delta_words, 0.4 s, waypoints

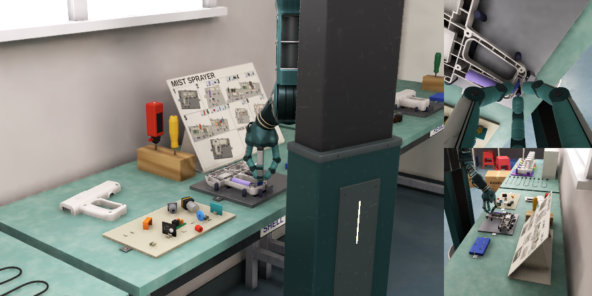R 114 604 1644, 1 100 -1, 78 -1 -63, 16, tips 0 -17 153, 14 8 152, -14 8 153. Base. Camera 674, 0 30 95, 100 0 0

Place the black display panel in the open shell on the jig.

R up 12 tipaway 1 open 1t500500500i500500500m500500500 B500500500
